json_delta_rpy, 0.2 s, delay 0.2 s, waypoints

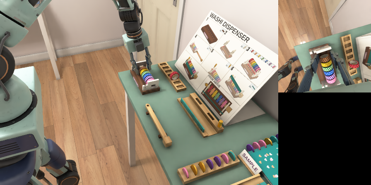R 518 297 48, 21 1 -98, 98 -1 21, 48. Base. Camera 212 -503 672, 25 70 -67, 94 -34 0

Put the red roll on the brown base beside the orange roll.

{"arm": {"position": {"x": -1.1, "y": -1.1, "z": 13.2}, "rotation": {"roll": 0.0, "pitch": 0.2, "yaw": 0.5}}, "base": {"forward": 0.3, "left": 0.4, "turn_left": 0.0}}
